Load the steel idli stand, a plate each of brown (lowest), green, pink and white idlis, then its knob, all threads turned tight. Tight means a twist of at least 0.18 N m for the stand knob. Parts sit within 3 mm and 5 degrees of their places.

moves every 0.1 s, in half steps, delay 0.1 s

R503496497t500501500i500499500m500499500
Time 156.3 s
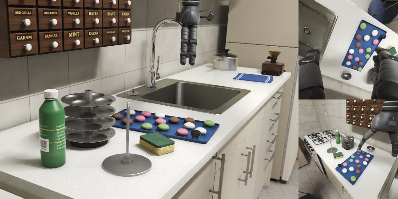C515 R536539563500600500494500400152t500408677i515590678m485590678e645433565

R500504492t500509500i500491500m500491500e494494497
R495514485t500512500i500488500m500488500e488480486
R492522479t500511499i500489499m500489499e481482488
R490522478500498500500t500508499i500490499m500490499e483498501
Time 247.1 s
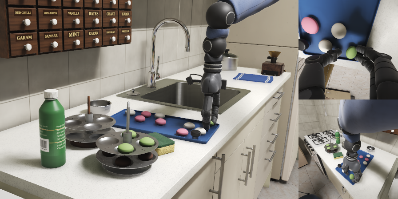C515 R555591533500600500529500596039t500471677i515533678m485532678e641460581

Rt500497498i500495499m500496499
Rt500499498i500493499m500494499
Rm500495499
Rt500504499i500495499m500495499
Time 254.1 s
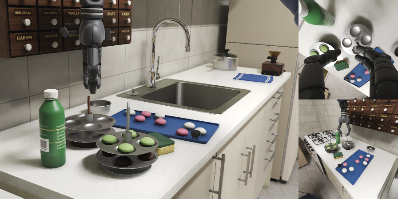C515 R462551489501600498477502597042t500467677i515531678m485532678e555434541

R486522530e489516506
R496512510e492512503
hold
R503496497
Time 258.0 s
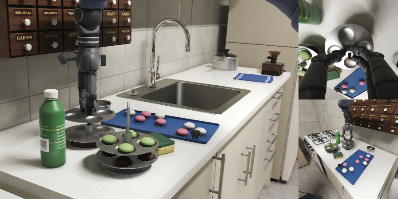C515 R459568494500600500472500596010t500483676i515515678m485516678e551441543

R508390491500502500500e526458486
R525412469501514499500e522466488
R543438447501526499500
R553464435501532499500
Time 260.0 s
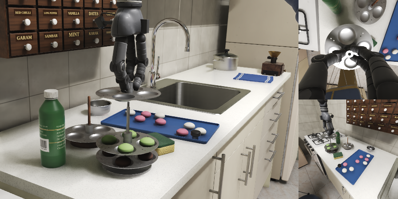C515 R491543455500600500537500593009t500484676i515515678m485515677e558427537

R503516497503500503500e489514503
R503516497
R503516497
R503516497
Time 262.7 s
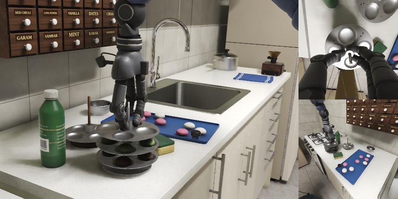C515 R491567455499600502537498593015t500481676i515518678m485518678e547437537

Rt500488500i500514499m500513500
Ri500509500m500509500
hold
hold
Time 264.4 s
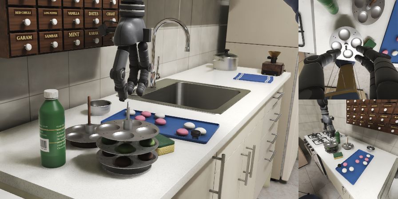C515 R492547460498600502538498593042t500467676i515531678m485531678e558429539

R529498605501510499500e566534576
R528516606501510499500e568526565
R529528605501510499500e572520554
R530536600500510500500e573512545
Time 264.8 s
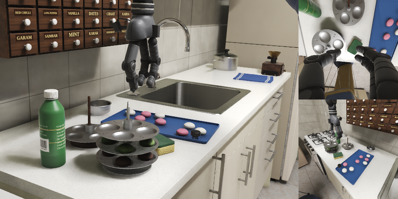C515 R498547482499600501544499590042t500467676i515531678m485531678e573434553

R532540599500508500500e569516543
R530544598501508499500e558536550
R529548596501510499500e553538546
R526552596501510499500e553532540
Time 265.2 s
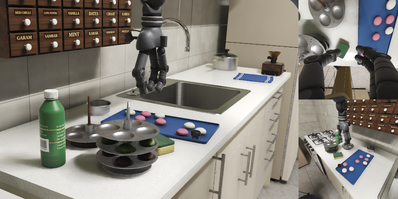C515 R504556503500600500549500587042t500467676i515531678m485531678e588438563

R527550595501510501500e554540541
R529554593501510501500e552560550
R529556591503510500500e546550539
R527562586501510499500e538532526
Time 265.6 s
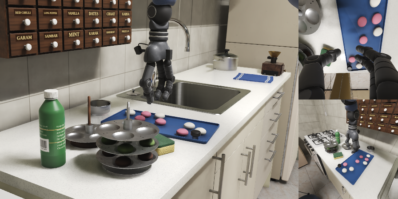C515 R510568523500600499555501583042t500467676i515531678m485531678e600447572

R522564577503508500500
R517560553
R510552528501502501500
R505530510
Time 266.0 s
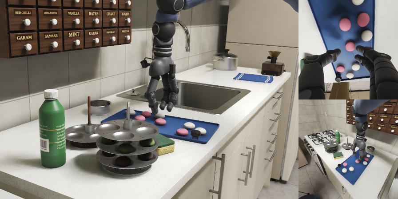C515 R514582537500600499559500581042t500467676i515531678m485531678e607455578

hold
hold
hold
R501510499t500498500i500502500m500502500
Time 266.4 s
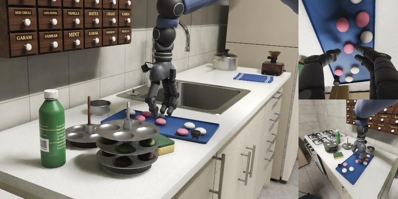C515 R514584538500600500559500580042t500467676i515531678m485531678e607458579

R500522500
R501528499
R500522497
R501518496
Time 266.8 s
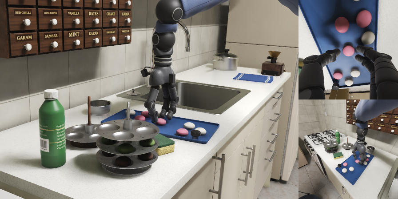C515 R514589538500600500559500580045t500465676i515533678m485533678e605459579

R503512497
hold
hold
hold
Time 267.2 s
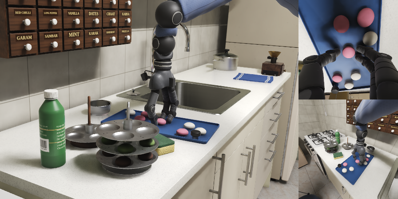C515 R514592538500600500559500580045t500465676i515533678m485533678e604460579

Rt500503500i500496500m500496500
Rt500511500i500488500m500488500
Rt500511500i500488500
Rt500507500i500494500m500494500
Rt500501499i500499499m500500499
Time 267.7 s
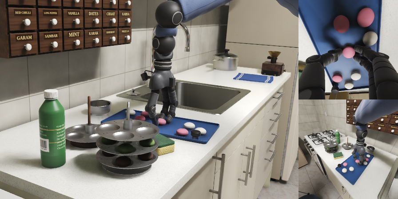C515 R514592538500600500559500580031t500472677i515526679m485525678e604460579

Rt500504498i500497498m500498498
R501496499t500506497i500495498m500496498
R503476494
R503456484501500499500t500507498i500494498m500494499
R509444454
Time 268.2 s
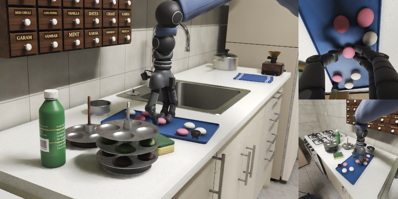C515 R514590538500600500559500580031t500473676i515526678m485526678e604460579

R513446423
R516452401m500495499
R516456396
R517460394e470466473
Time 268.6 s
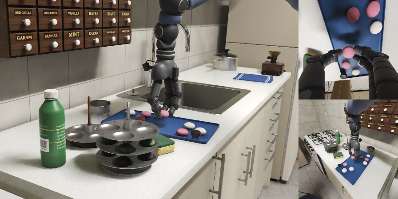C515 R516580524500600501559499580031t500472676i515526678m485525678e602451574

R514462392
R506462392
R497460390
R489460393
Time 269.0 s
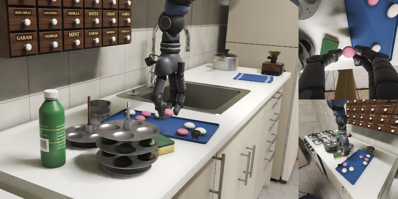C515 R518572503500600501559499580031t500472676i515526678m485525678e593440566

R483462393497498500500
R474462395
R467462397e434484454
R461464397e425508467
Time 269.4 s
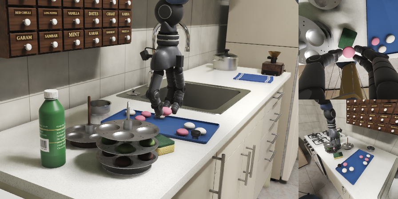C515 R514565481500600501559499581031t500472676i515526678m485525678e580428551

R458472400e417526473
R460488404e419520462
R468506417e428512457
R480522444e441528479
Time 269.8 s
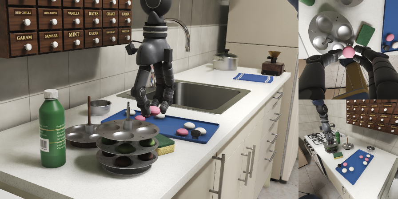C515 R506560461501600501559499581031t500472676i515526678m485525678e563429542

R493532475e454552512
R501534496e473550524
R501524501e487530515
R501510499
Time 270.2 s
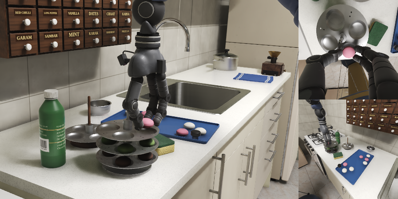C515 R503566454501600500559499581031t500472676i515526678m485525678e553435540

hold
R504498496
hold
hold
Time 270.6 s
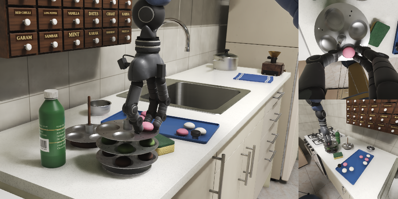C515 R503568454500600500559500581031t500472676i515526678m485525678e552436540

hold
R501498499
R501498499
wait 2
Rt500504499i500497499m500497499
Rt500501500i500499500m500499500
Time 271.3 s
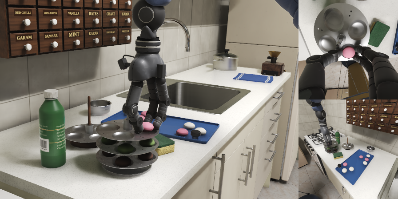C515 R503568454500600500559500581031t500472676i515526678m485525678e552436540

Rt500498500i500502500m500502500
Rt500497500i500503500m500503500
Rt500496500i500504500m500504500
hold
